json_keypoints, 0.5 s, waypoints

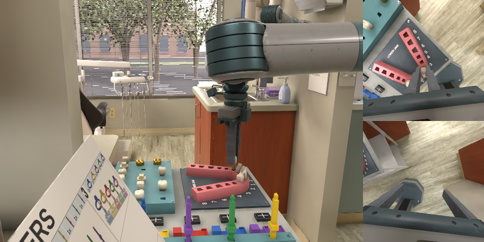R 476 -213 228, 0 0 -100, 0 -100 0, 128. L 487 200 40, 0 0 -100, -14 -99 0, 18. Base. Camera 246 1055 374, 42 -87 -24, -90 -44 0
{"right": {"points": [476.7, -213.2, 347.8, 476.4, -139.2, 227.8, 476.5, -287.2, 227.8]}, "left": {"points": [487.3, 200.2, 159.9, 484.5, 181.5, 39.9, 489.6, 218.7, 39.9]}, "base": [0.0, 0.0, 0.000]}

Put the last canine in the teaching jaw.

{"right": {"points": [476.5, -213.4, 347.8, 476.4, -139.4, 227.8, 476.4, -287.4, 227.8]}, "left": {"points": [486.9, 199.9, 153.5, 484.6, 184.4, 33.5, 488.9, 215.2, 33.5]}, "base": [0.0, 0.0, -0.001]}
